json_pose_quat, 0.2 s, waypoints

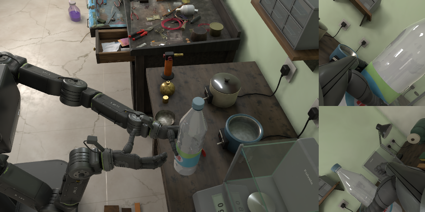R 601 -273 1063, 78 63 4, 63 -78 -1, 81, tips 12 -21 98, 18 99 98, 3 99 99, -11 100 96, -23 97 79. L 737 -230 952, 42 -91 -6, -91 -42 -2, 79, tips 12 10 103, 17 -84 106, 4 -81 106, -11 -81 102, -24 -81 90. Camera 529 -734 1751, 13 65 -75, 99 -15 4
{"right": {"position": [0.601, -0.273, 1.063], "rotation": [0.242, -0.655, -0.230, -0.678], "gripper": 0.081, "thumb": [0.012, -0.021, 0.098], "index": [0.018, 0.099, 0.098], "middle": [0.003, 0.099, 0.099], "ring": [-0.011, 0.100, 0.096], "little": [-0.023, 0.097, 0.079]}, "left": {"position": [0.737, -0.230, 0.952], "rotation": [0.364, 0.608, -0.399, 0.582], "gripper": 0.079, "thumb": [0.012, 0.010, 0.103], "index": [0.017, -0.084, 0.106], "middle": [0.004, -0.081, 0.106], "ring": [-0.011, -0.081, 0.102], "little": [-0.024, -0.081, 0.090]}}

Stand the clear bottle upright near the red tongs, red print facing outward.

{"right": {"position": [0.601, -0.272, 1.062], "gripper": 0.080, "thumb": [0.012, -0.022, 0.097], "little": [-0.024, 0.097, 0.079]}, "left": {"position": [0.737, -0.229, 0.952], "gripper": 0.064, "thumb": [0.012, 0.001, 0.105], "index": [0.017, -0.081, 0.106], "middle": [0.003, -0.078, 0.106], "ring": [-0.010, -0.079, 0.102], "little": [-0.024, -0.081, 0.089]}}
